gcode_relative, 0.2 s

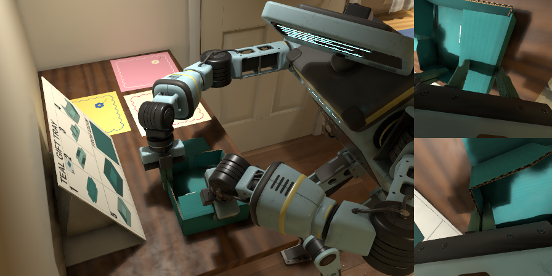R 640 19 32, -3 26 -97, -100 -2 3, 2. L 550 151 71, 0 -42 -91, -2 91 -42, 51. Base. Camera 768 739 823, -24 -72 -65, -95 30 2

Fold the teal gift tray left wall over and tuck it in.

T1 G91 G1 X0.0 Y0.0 Z0.0 A0.0 B0.0 C0.0 S0.1
T2 G91 G1 X0.0 Y0.0 Z0.0 A0.0 B0.0 C0.0 S50.8
